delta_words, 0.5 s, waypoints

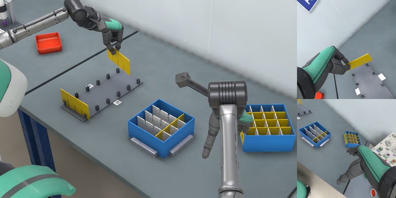R 143 713 747, -18 98 -4, 52 13 84, 96, tips 15 -12 123, 21 106 124, 4 106 125, -13 107 122, -28 104 102. L -125 776 1247, 6 100 6, -75 8 -66, 0, tips 15 -40 124, 17 -52 126, 6 -44 64, -10 -41 57, -22 -41 52. Base. Camera 1739, -1 62 79, 100 2 0

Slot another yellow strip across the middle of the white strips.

R right 0 L right 42 up 1 near 64 tipaway 1 cw 21t501491497i502509497m500499498r499499499l500499499 B500500500
